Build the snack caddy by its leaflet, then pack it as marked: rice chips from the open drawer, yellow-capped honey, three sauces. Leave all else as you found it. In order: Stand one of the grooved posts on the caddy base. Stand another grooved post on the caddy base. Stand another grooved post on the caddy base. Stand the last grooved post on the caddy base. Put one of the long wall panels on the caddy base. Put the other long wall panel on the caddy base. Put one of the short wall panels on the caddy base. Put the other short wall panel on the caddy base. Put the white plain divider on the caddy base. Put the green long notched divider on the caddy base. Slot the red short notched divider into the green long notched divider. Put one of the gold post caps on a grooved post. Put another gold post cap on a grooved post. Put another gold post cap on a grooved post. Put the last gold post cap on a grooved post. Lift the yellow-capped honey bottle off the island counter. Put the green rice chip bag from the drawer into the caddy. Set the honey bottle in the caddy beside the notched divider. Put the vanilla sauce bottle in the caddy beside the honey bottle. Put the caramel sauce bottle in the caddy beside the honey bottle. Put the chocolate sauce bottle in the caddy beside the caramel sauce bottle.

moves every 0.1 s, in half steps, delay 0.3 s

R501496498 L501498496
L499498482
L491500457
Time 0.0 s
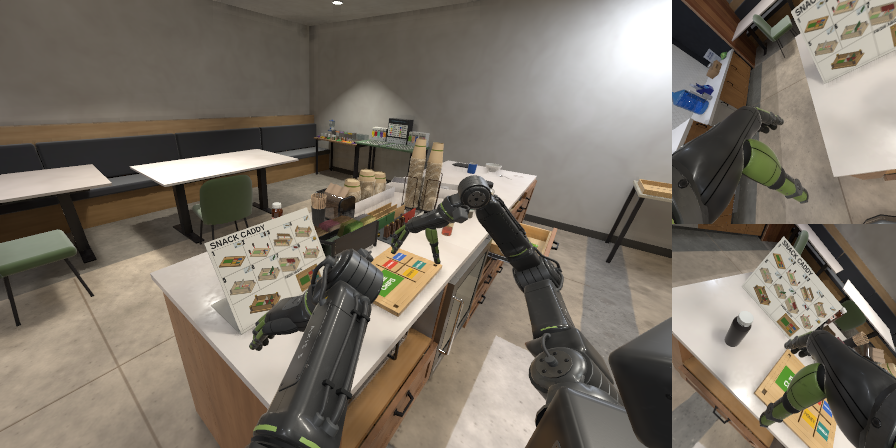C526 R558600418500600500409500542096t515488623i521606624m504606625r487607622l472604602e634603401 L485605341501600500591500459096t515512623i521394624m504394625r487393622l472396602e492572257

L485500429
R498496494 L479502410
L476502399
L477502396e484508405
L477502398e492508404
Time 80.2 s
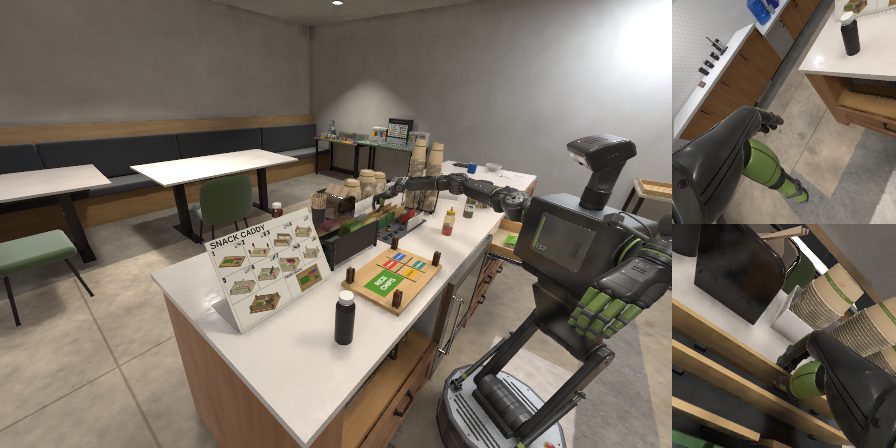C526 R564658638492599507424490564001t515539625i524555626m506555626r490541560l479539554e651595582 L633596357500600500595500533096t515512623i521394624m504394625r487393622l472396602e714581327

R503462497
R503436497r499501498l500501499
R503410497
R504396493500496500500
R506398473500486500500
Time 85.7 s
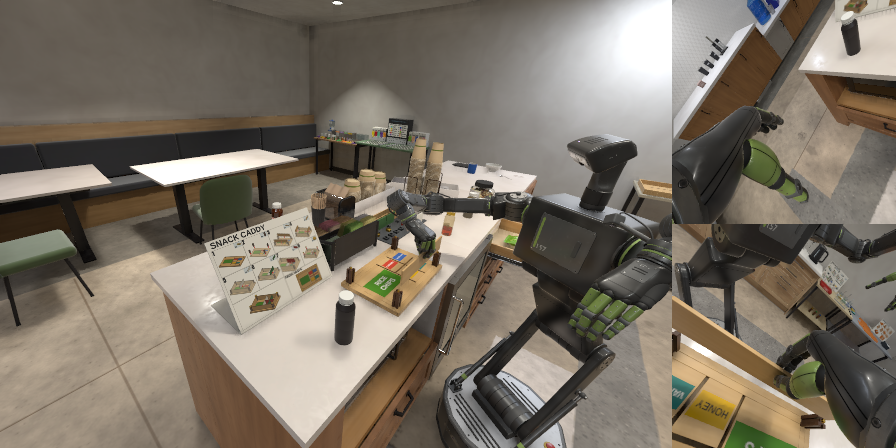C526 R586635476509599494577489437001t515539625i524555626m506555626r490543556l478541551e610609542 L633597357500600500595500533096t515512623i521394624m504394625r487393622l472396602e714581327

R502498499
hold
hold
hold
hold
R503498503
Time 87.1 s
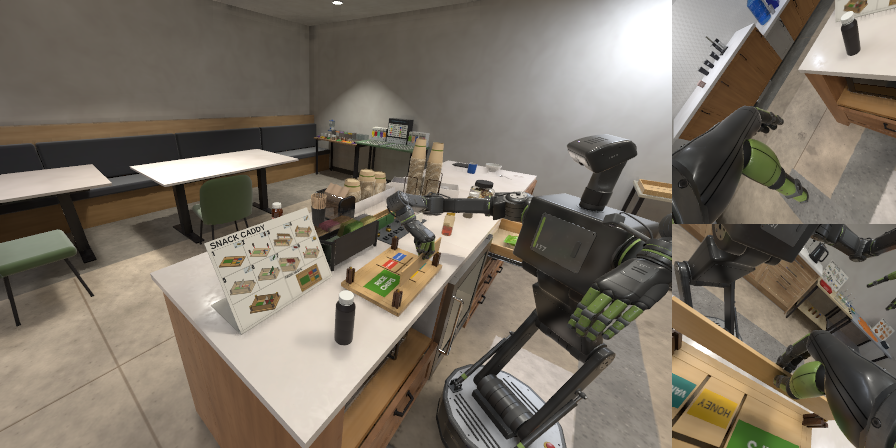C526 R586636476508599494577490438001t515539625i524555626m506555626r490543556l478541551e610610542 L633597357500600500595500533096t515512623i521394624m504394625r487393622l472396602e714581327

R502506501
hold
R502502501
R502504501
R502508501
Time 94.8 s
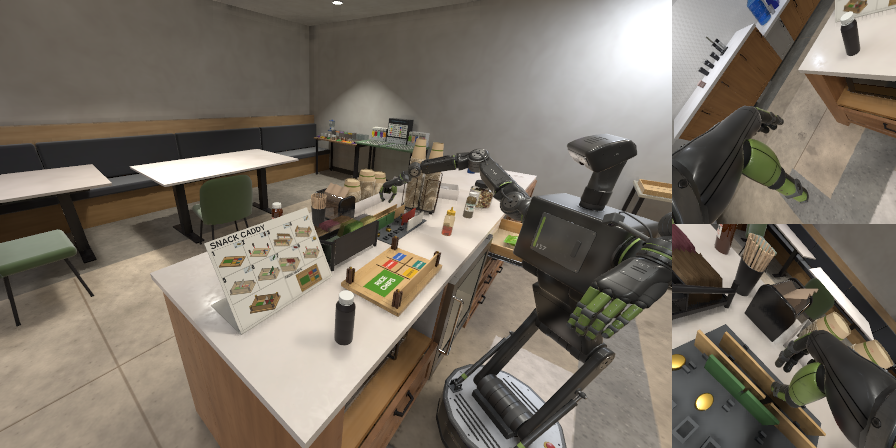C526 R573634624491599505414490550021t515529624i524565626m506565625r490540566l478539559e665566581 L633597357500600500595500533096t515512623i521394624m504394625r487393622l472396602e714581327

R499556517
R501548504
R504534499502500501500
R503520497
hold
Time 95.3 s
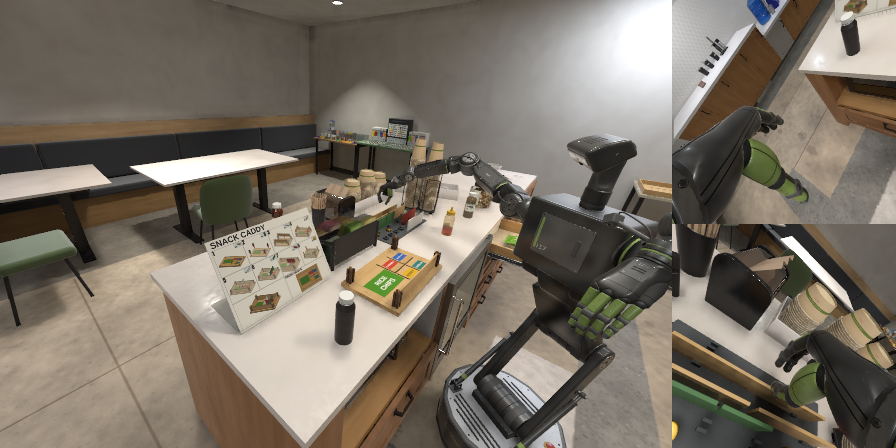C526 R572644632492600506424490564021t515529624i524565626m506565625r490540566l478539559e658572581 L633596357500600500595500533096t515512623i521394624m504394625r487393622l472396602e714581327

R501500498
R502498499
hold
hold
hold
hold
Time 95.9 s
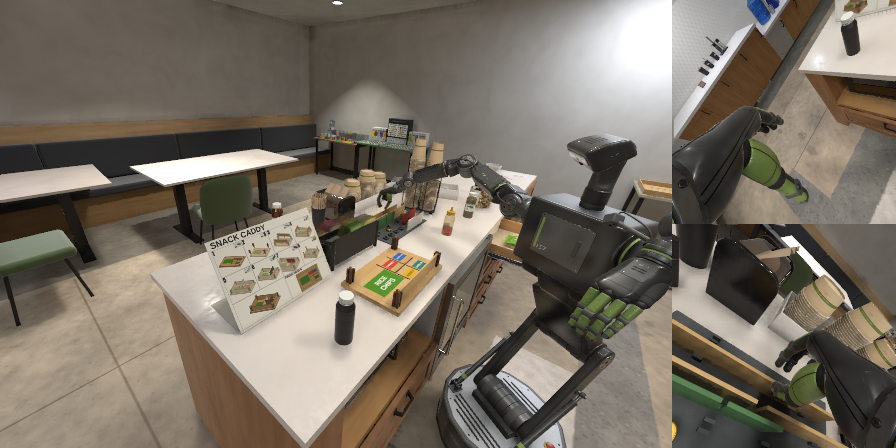C526 R572649632492599507424489564021t515529624i524565626m506565625r490540566l478539559e657573581 L633596357500600500595500533096t515512623i521394624m504394625r487393622l472396602e714581327

hold
R503494495
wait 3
R502516499
R502536499500502500500
R502542499
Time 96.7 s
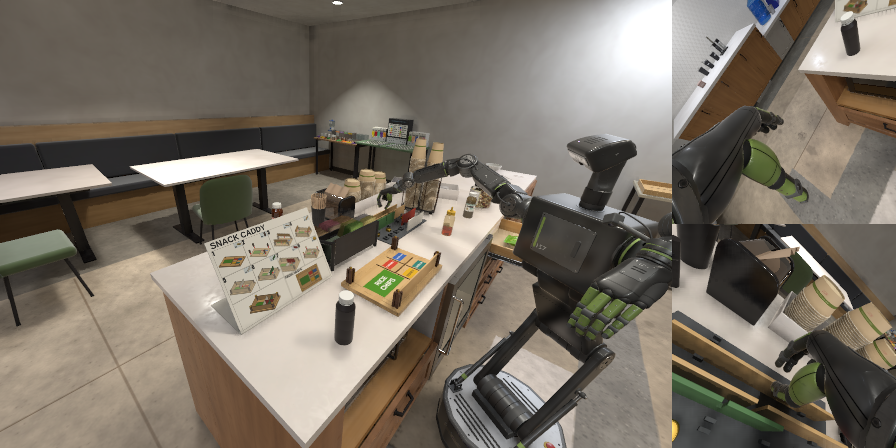C526 R572648631492599507424489564021t515529624i524565626m506565625r490540566l478539559e658573581 L633596357500600500595500533096t515512623i521394624m504394625r487393622l472396602e714581327

R502532499
R502520499
R503512497
hold
R501500498
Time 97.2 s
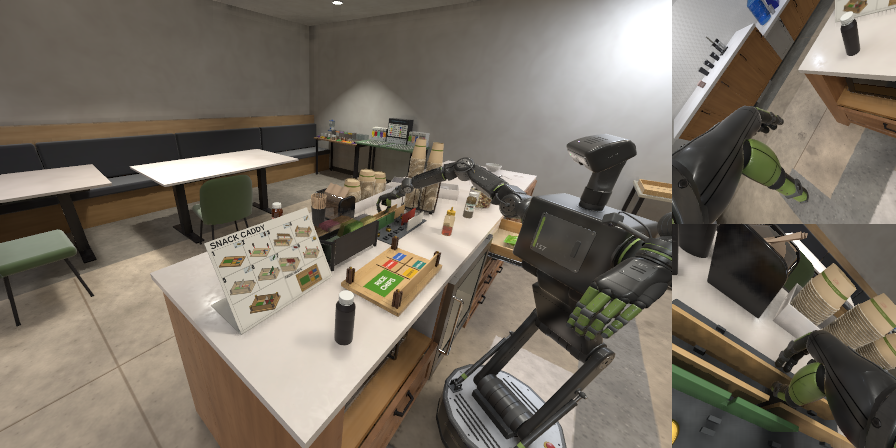C526 R572658631492599507424490564021t515529624i524565626m506565625r490540566l478539559e655578582 L633596357500600500595500533096t515512623i521394624m504394625r487393622l472396602e714581327

hold
hold
R502496499t500505500i500494500m500495500
hold
Rt500505500i500494500
Rt500505500i500493500m500495500
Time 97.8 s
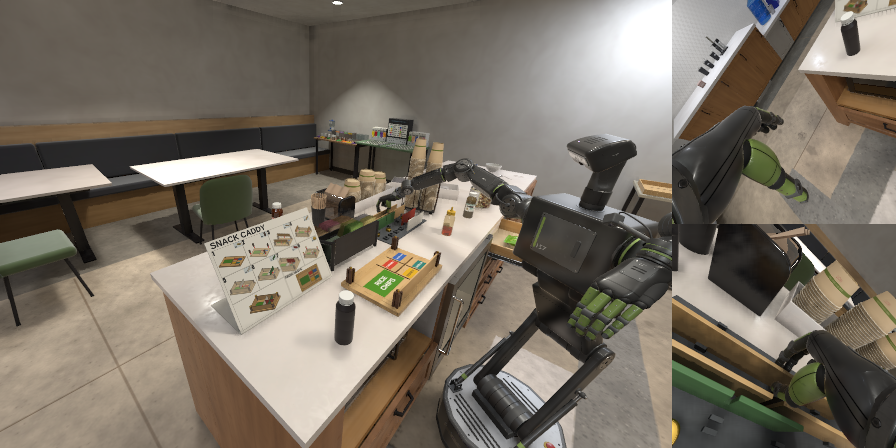C526 R572659631492599507424489564019t515530624i524564626m506564625r490540566l478539559e655578582 L633596357500600500595500533096t515512623i521394624m504394625r487393622l472396602e714581327

Ri500494500m500495500
Rt500504500i499493499m500495500
Rt500501500i499497499m500495500
Rt500500499m500495500
Rt500503499i500498499m500499500
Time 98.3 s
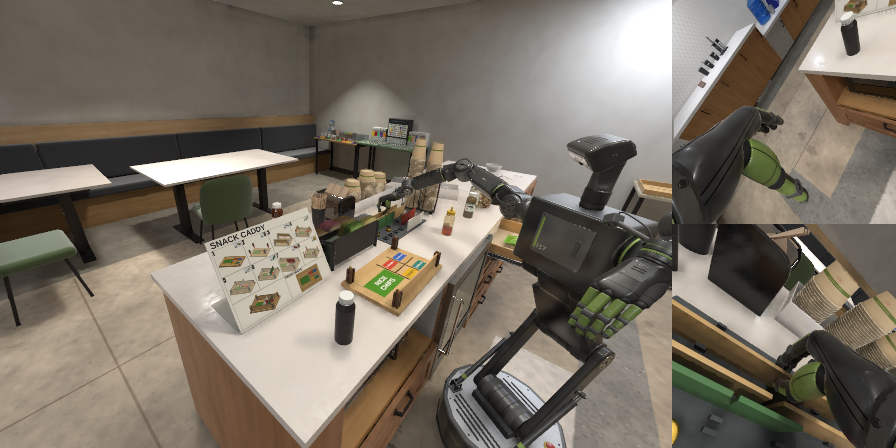C526 R572658631492599507424489564004t515536625i524554626m506556625r490540566l478539559e655578582 L633596357500600500595500533096t515512623i521394624m504394625r487393622l472396602e714581327

Rt500510497i499495498m499499498r500500499
Rt501516495i499493498m499497497r500500497l501500497
Rt502518494i498491497m499494496
Rr500500497l501501497
Rr500500497l501501497
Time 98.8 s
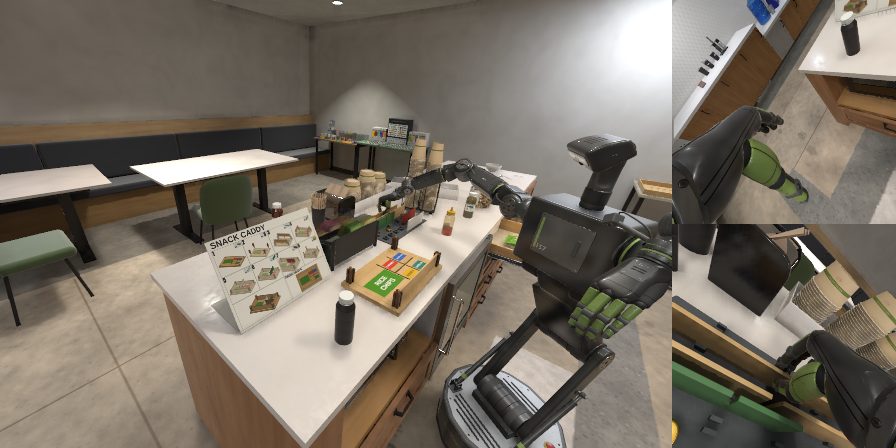C526 R572659631492599507424489564003t515536624i524553625m506554625r490540566l478539559e655578582 L633596357500600500595500533096t515512623i521394624m504394625r487393622l472396602e714581327

hold
R501492498r500500497l500500498
R501484498r500501497l500500498
R504462499
R504438499
R505410496i497490496r500501498l500501498e519454492
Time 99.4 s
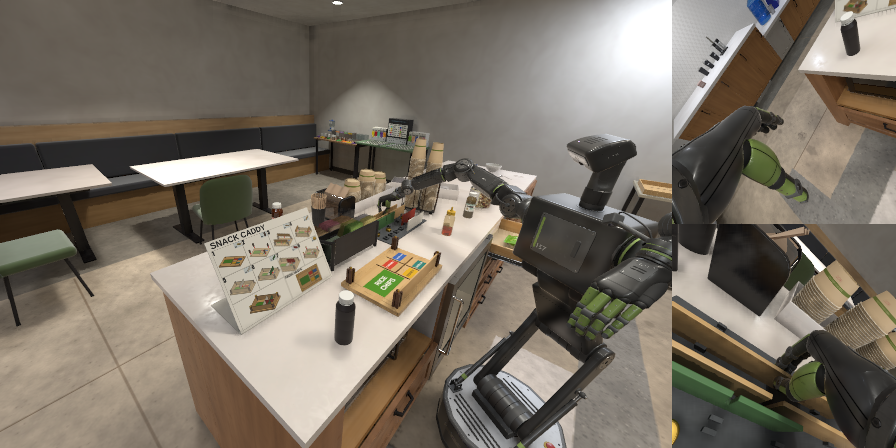C526 R572658631492599507424489564001t515538624i525553626m506554625r490540560l479540554e655577582 L633596357500600500595500533096t515512623i521394624m504394625r487393622l472396602e714581327

R508396491e522446489
R521396479e533434484
R535404462r500501499l500501499e544424478
R547414448
R556424437
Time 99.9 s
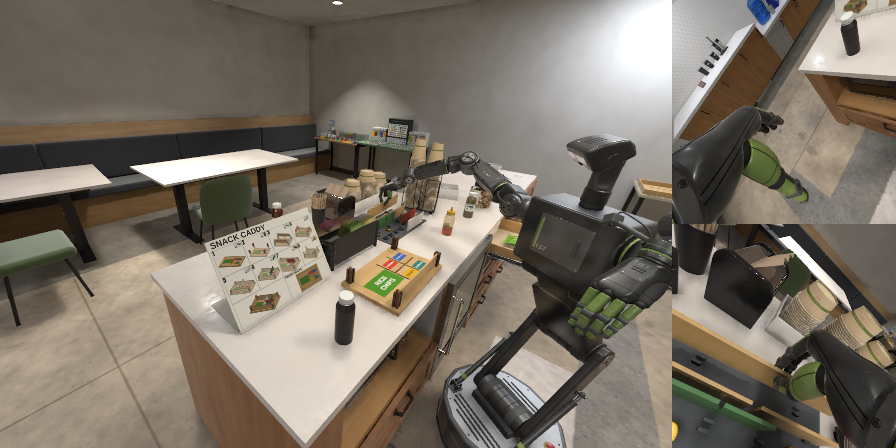C526 R574635629492599507424489564001t515537624i524553626m506554624r490541557l478541551e661564579 L633597357500600500595500533096t515512623i521394624m504394625r487393622l472396602e714581327

R561432433
R558436428
R543456414e553452461
R526480400e545474476
R508506395e528496496
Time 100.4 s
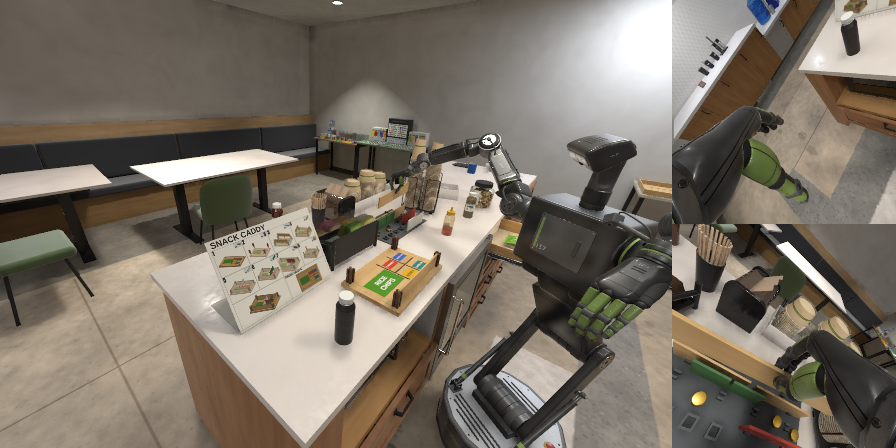C526 R586617615492599508424489564001t515537624i524553626m506554625r490542556l478542551e677542568 L633597357500600500595500533096t515512623i521394624m504394625r487393622l472396602e714581327

R493522395e510516514
R486528393498498499500e501534531
R486528393e489544539
R487526395e471532528
R487528395
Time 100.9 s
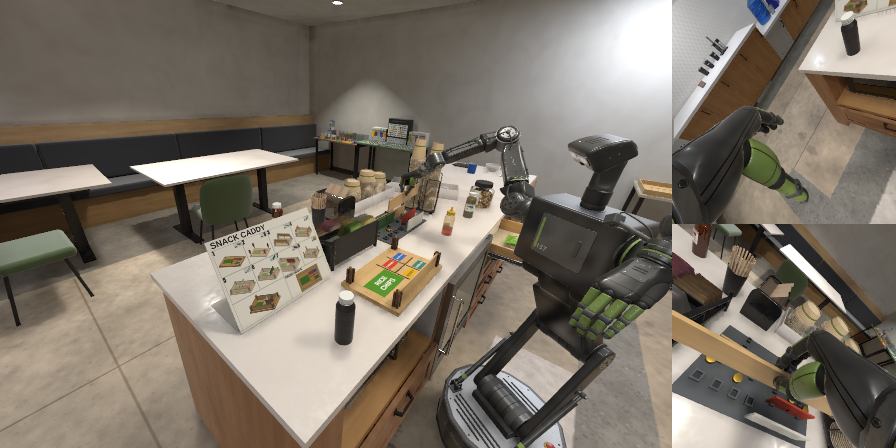C526 R590616588492599507424489564001t515537624i524553626m506554625r490542556l478542551e684542568 L633597357500600500595500533096t515512623i521394624m504394625r487393622l472396602e713581327

R488528393
R486526393
R477522396
R464518400500498500500e402518486
R447510409e396508469
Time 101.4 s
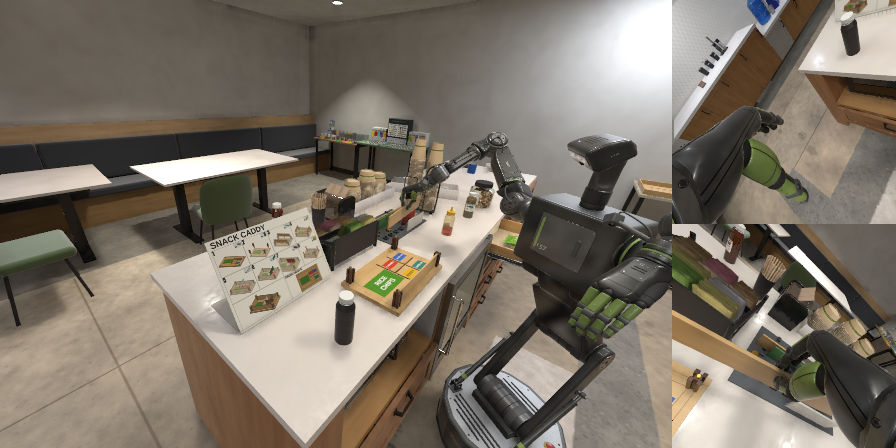C526 R586624559492599507424489564001t515537624i524553626m506554625r490542556l478542551e670548572 L633596357500600500595500533096t515512623i521394624m504394625r487393622l472396602e713581327

R433502416e399496451
R426498420e406486432
R426496420
R425494418e419496426
R426494420e421520440
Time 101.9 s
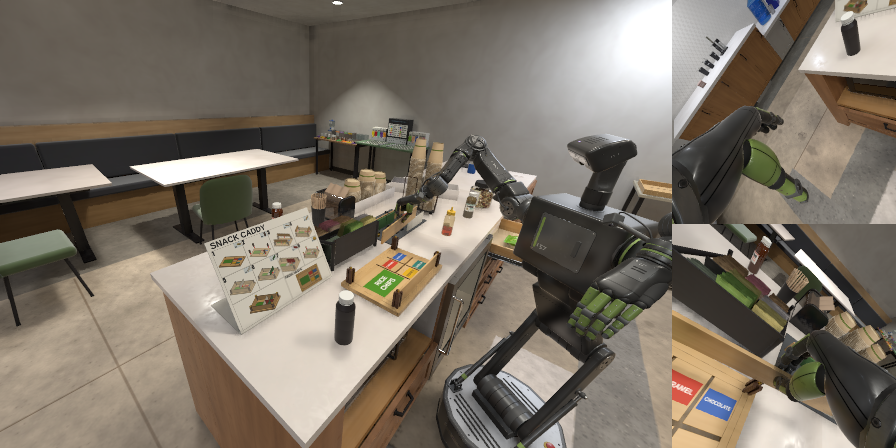C526 R570628532493599507424489564001t515537624i524553626m506554625r490542556l478542551e643548561 L633597357500600500595500533096t515512623i521394624m504394625r487393622l472396602e713581327

R427500424e426540449
R431506431e434538447
R454520453e453526456
R478532475
R494530494
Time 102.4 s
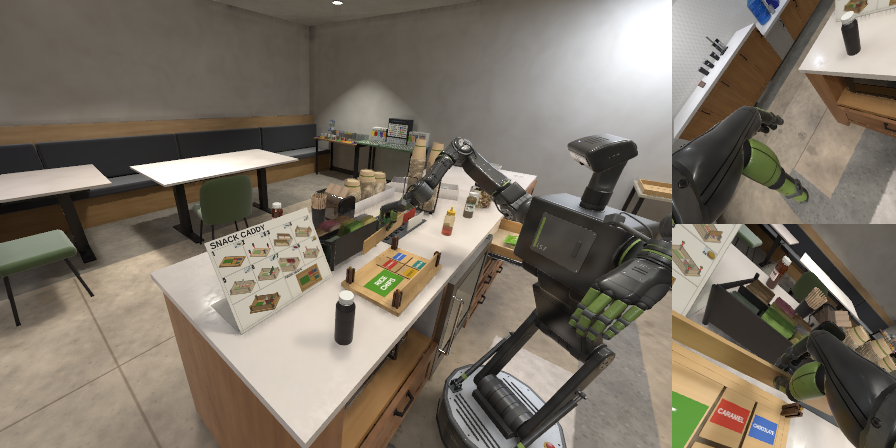C526 R552628513493599507424490564001t515537624i524553626m506554625r490542556l478542551e622554544 L633597357500600500595500533096t515512623i521394624m504394625r487393622l472396602e714581327

R500516500
R501506502
R501500502500498500500i497489496m500494498r499501499
hold
R502496501
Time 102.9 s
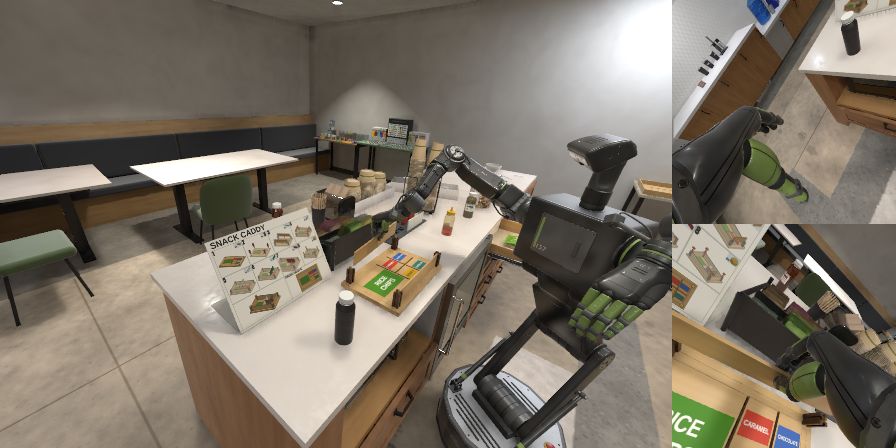C526 R547635508492599507424490564001t515537624i524553626m506554625r490542556l478542551e618557540 L633597357500600500595500533096t515512623i521394624m504394625r487393622l472396602e714581327

hold
hold
R502498501
hold
hold
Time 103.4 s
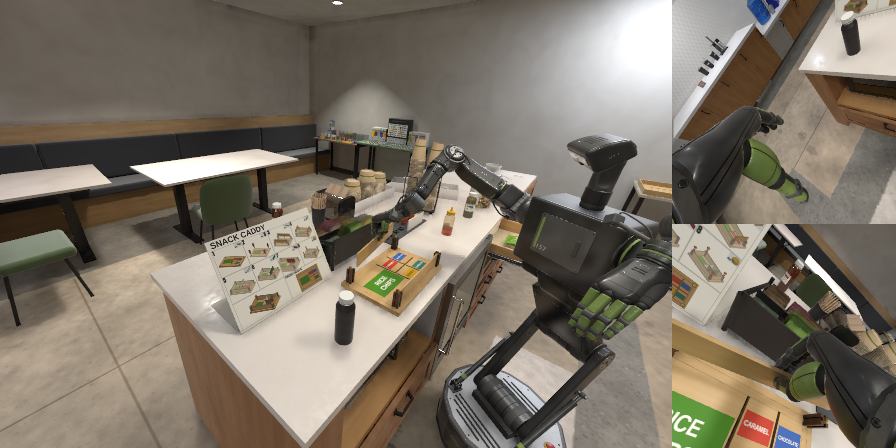C526 R547635508492599507423490563001t515537624i524552626m506555625r490543556l478542551e618557540 L633597357500600500595500533096t515512623i521394624m504394625r487393622l472396602e714581327

R501500504
hold
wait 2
R502496501498506501500
R502496501498512501500
R501498502499514498500
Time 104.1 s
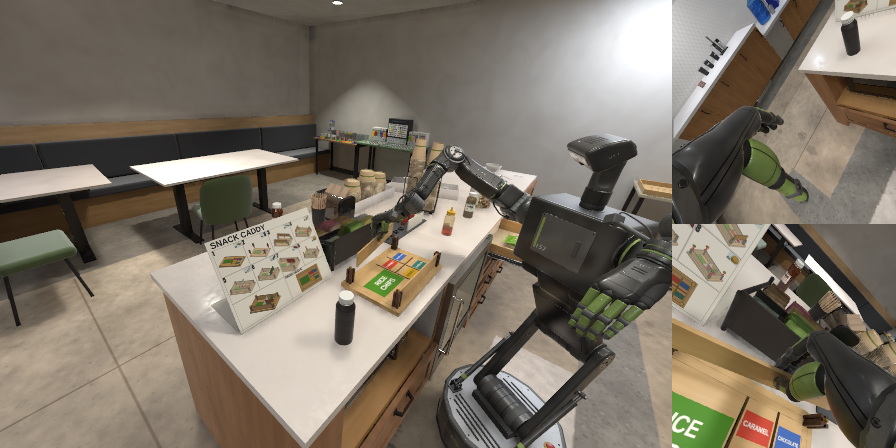C526 R547636508492599507423490563001t515537624i524552626m506555625r490543556l478542551e618557540 L633597357500600500595500533096t515512623i521394624m504394625r487393622l472396602e714581327

R501498504499512498500
R501498502498510501500
hold
R502496501500502500500
hold
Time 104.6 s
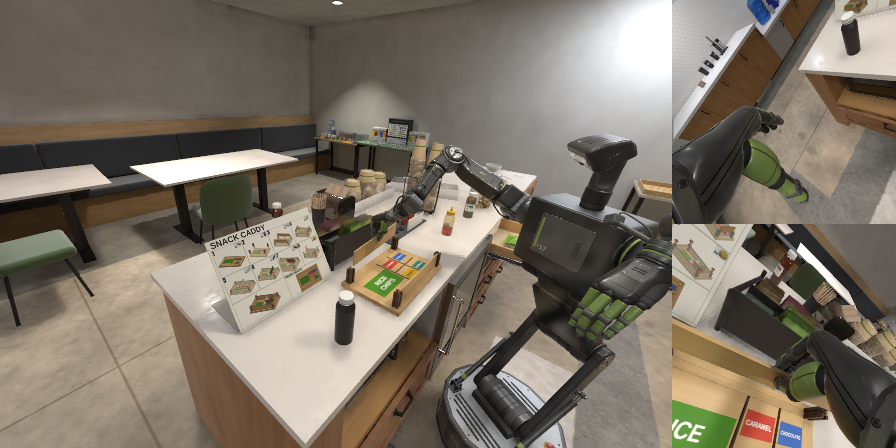C526 R546636509493600506431491572001t515537624i524552626m506555625r490543556l478542551e617557538 L633597357500600500595500533096t515512623i521394624m504394625r487393622l472396602e714581327

hold
R502498501t504516494i497490495m499493496
hold
R502502501
R502508501500502500500
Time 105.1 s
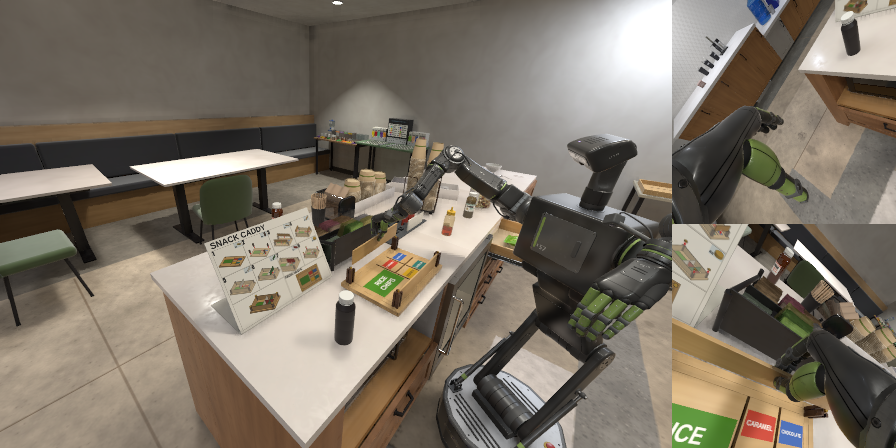C526 R547636509494600506431491572001t515537624i524552626m506555625r490543556l478542551e617557538 L633597357500600500595500533096t515512623i521394624m504394625r487393622l472396602e714581327

R502510501
R502508501
R502504501
R502502501
R502502501
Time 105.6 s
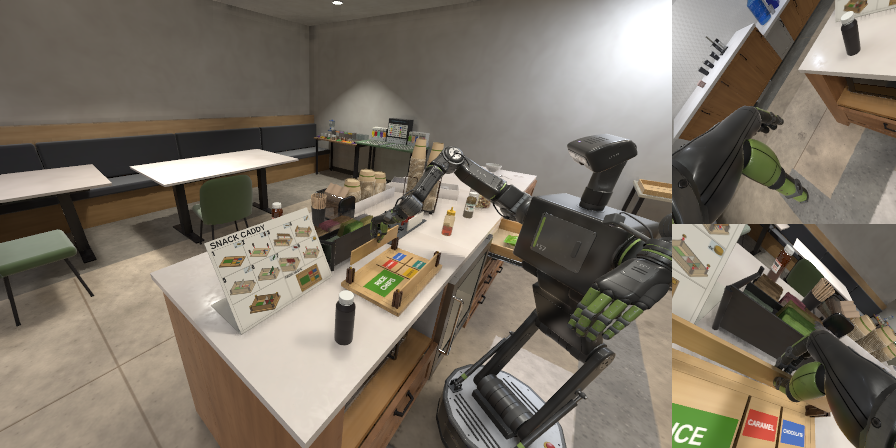C526 R547638509494600506432491572001t515537624i524552625m506554625r490543556l478542551e616558537 L633597357500600500595500533096t515512623i521394624m504394625r487393622l472396602e714581327

R501506502
R500508500
R502508499
R504512501
R502516501
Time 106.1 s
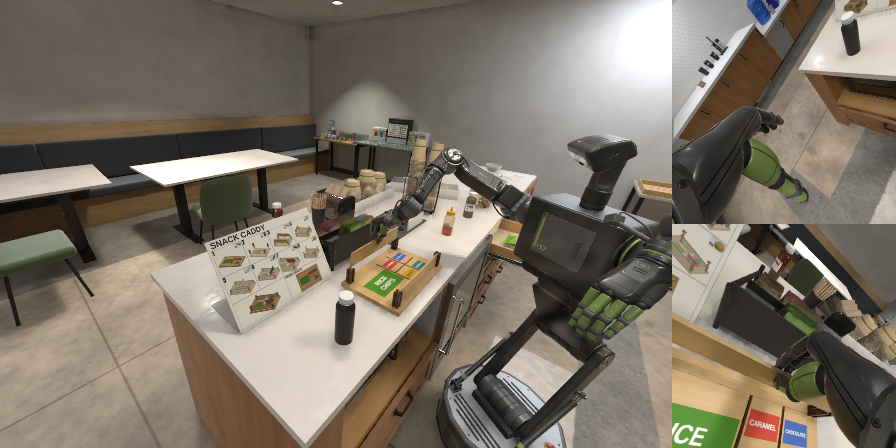C526 R546640509493600507432491572001t515537624i524552625m506554625r490543556l478542551e615559537 L633597357500600500595500533096t515512623i521394624m504394625r487393622l472396602e714581327

R502516501
hold
hold
hold
R505488503
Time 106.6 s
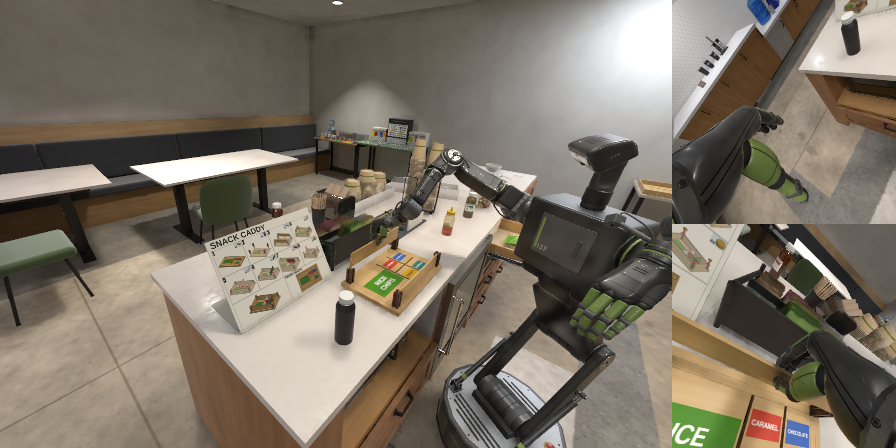C526 R547641508493600507432491572001t516537624i524552625m506554624r490543556l478542551e615559536 L633597357500600500595500533096t515512623i521394624m504394625r487393622l472396602e714581327

R503472503
R502470501498496501500
R504480501498494499500
R505488503499494498500
R503494503499496498500
